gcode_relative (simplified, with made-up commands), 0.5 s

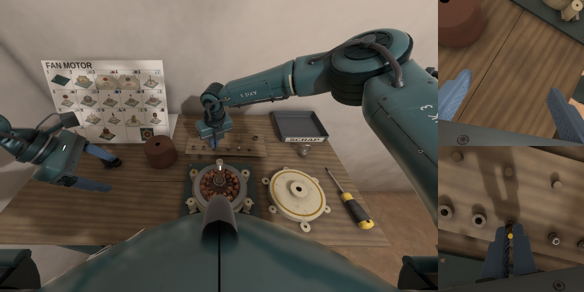R 512 19 42, 9 3 -100, 43 -90 1, 7. L 335 290 132, 14 -49 -86, -95 -30 2, 88. Base. Head 0 49. Camera 108 0 491, 66 0 -75, 0 -100 0

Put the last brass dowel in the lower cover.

T1 G91 G1 X-12.1 Y-9.9 Z39.7 A0.1 B0.0 C-5.0 S0.3
